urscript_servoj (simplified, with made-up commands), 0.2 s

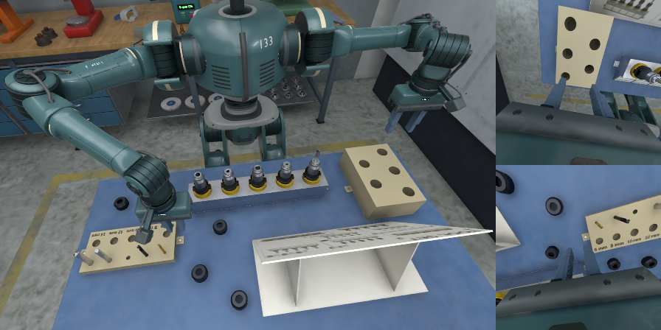R joints 105 47 -114 103 -83 75 -125, 461 -223 127, 0 0 -100, -4 -100 0, 20. L joints 101 91 -84 123 100 -105 29, 316 397 237, 0 0 -100, -8 -100 0, 46. Torso joints 425. Base. Camera 760 -65 690, -64 6 -77, 13 99 -3
right: servoj([1.8335, 0.8122, -1.9977, 1.7917, -1.4428, 1.3105, -2.1736])
right: rq_move(209)
left: servoj([1.7685, 1.5884, -1.4592, 2.1457, 1.7422, -1.8332, 0.5024])
left: rq_move(149)
set_torso([0.425])
set_base([0.000, 0.000, 0.0000])

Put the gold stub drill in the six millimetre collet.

right: servoj([1.7957, 0.8740, -2.0103, 1.7299, -1.4759, 1.2882, -2.3123])
